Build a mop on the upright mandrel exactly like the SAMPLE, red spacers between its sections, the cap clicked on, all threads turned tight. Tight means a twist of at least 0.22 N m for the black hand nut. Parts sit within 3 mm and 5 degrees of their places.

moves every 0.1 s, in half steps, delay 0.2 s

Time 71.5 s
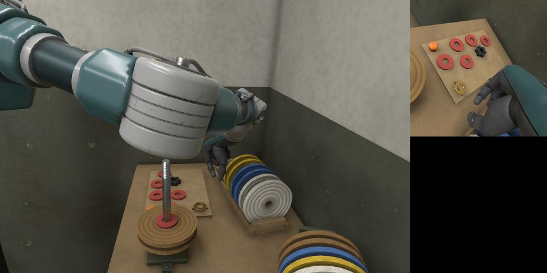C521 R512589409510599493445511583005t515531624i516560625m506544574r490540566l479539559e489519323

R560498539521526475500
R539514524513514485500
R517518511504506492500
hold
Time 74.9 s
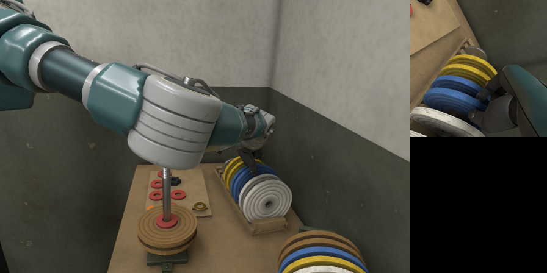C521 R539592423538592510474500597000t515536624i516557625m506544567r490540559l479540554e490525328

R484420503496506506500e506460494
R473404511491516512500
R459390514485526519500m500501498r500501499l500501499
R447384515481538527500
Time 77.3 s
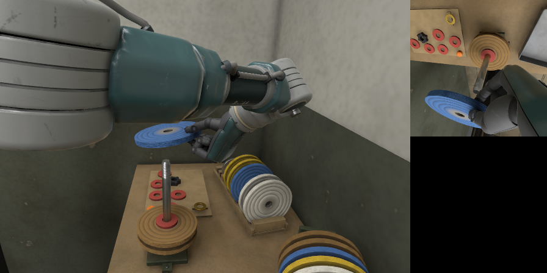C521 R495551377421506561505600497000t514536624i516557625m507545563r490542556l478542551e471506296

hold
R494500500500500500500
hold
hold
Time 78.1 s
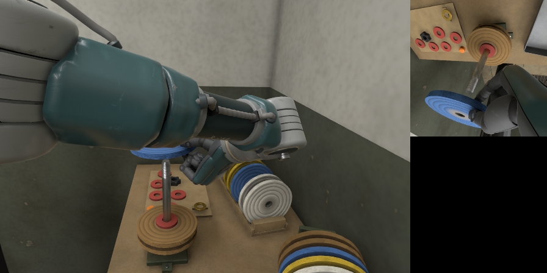C521 R493557373426497567498600502000t514536624i516557625m507545563r490542556l478542551e465506291

R500536500502500502500
R496528502
R494520502
R494518502
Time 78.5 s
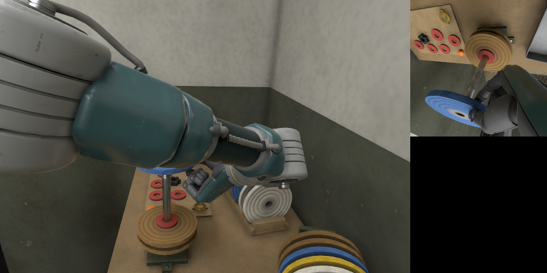C521 R494565373426493567495600505000t514536624i516557625m507545563r490542556l478542551e468508294

R492514504
R492512504
R496514502t505526489r499501500
R500516500
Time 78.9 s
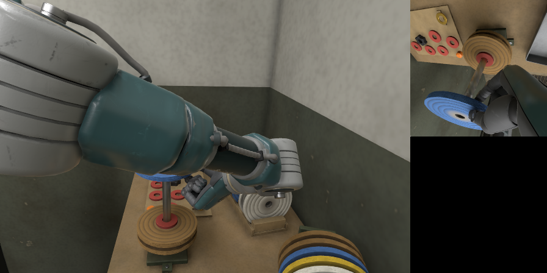C521 R493568373426493567495600505000t514536624i516557625m507545563r490542556l478542551e469509295

R500512500
hold
hold
hold
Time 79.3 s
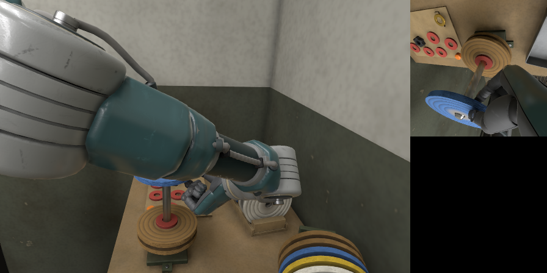C521 R494571373426494567495600504000t515536624i516557625m507545563r490543556l478542551e470510296

R498510500
R498526500e510502509
R498546502e517510517
R500558502e523516523
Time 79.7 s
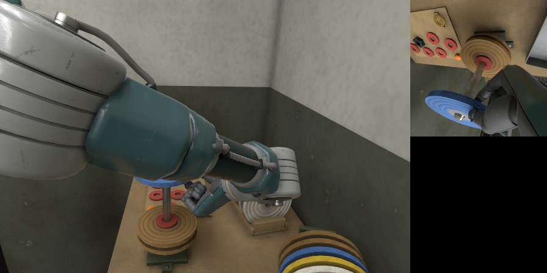C521 R493573373426494567495600504000t515536624i516557625m507545563r490543556l478542551e470510296

R498570500498500498500
R498574500494502494500
R498570500492502492500
R498560500491500489500
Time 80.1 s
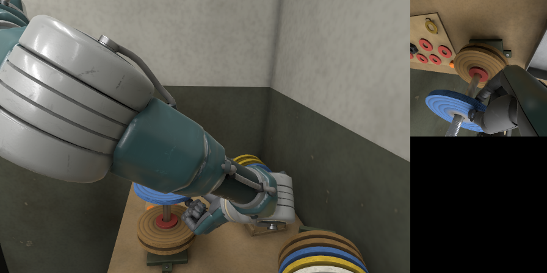C521 R494585373426495567496600504000t515536624i516557625m507545563r490543556l478542551e474513300

R498550502493500490500
R496544500492500492500
R496536502494500494500
R498528502494500494500
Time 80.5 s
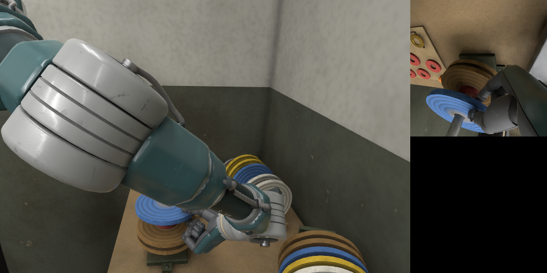C521 R494598373426503567502600498000t516536624i516557625m507545563r490543556l478542551e476517303

R498520502
R498512500
R496506500
hold
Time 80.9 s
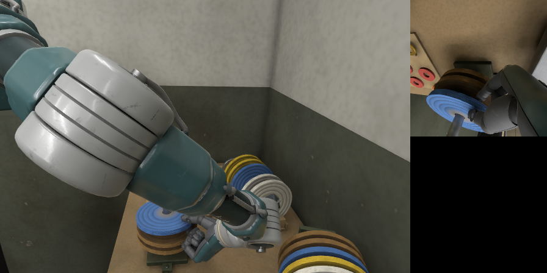C521 R493603373426507566506600495000t516536624i516557625m507545563r490543556l478542551e477519304

hold
hold
Rt501514496i502488496
R500496500t500501500i500499500
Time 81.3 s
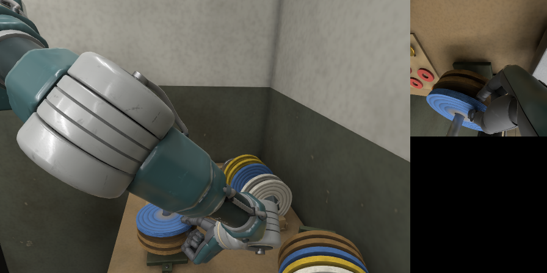C521 R493604373426507567506600495000t516536624i516557625m507545563r490543556l478542551e477519305

R500494498498500498500t500499500i500501500
R502492496494500494500t500499500i500501500
R506492492492502492500t500498499i500501499
R515490487491502489500t501497499i500501499
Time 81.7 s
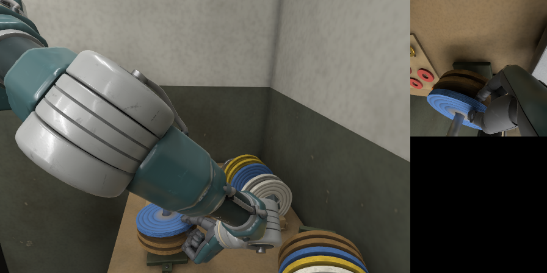C521 R494604373426509566507600494003t515534625i516559626m507545563r490543556l478542551e477519304

R523486477489500487500t500492500i499507499m500499504r500498503l500499503
R531478476487496485500t500488500i499514499r500497504
R540470494487486481500t500484500i500519499m500499508r500498507l501498506
R545466526487470475500t500483500i500518500m500500505l501499503e527486527
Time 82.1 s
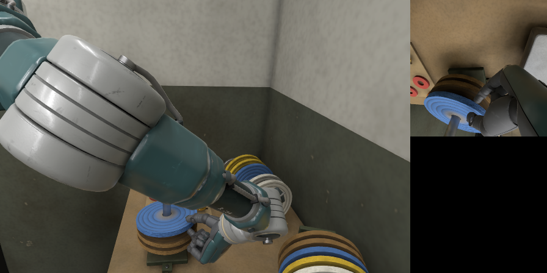C521 R497602370427517566513598489008t516531624i515563625m507545564r490542557l478541552e476516302

R542468574486448463500i500510501m500500506r500500504l500500503e549488557
R534474610489430451500i500503501l500500502e564492582
R523482629495420446500r500500502e563494592
R513490627503418446500m500500501e553494589
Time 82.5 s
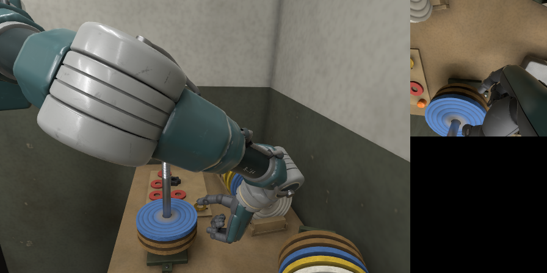C521 R506596376419540543537592485038t515511624i515585625m507544572r490540564l478540557e480513307

R502498618511418451500l501500501e543498584
R490506610514416455500
R477516599518414457500
R465520594522414459500l500499501
